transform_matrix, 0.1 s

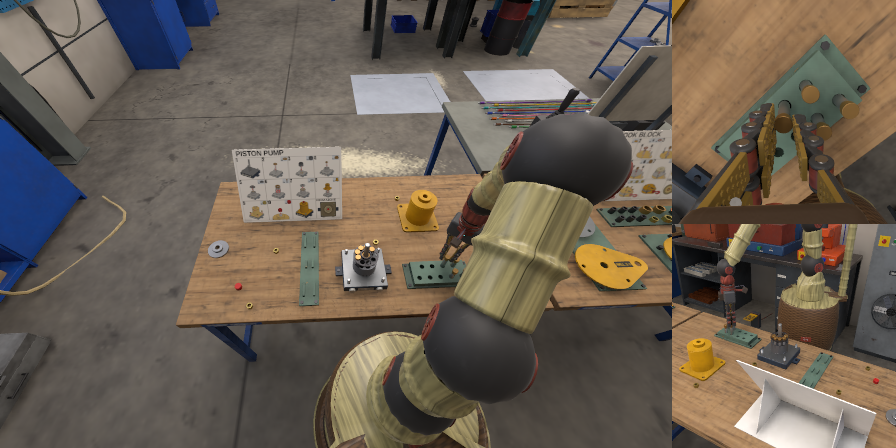R 319 -391 946, 0 0 -100, -89 -45 0, 17. Base. Camera 44 156 1734, 56 -25 -79, -40 -92 0
matrix: 0.452 -0.892 0.000 0.319 -0.892 -0.452 0.002 -0.391 -0.002 -0.001 -1.000 0.946; gripper: 0.017
base: 0.000 0.000 0.000

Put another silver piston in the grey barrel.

matrix: 0.460 -0.888 -0.001 0.319 -0.888 -0.460 0.003 -0.388 -0.003 -0.001 -1.000 0.975; gripper: 0.010
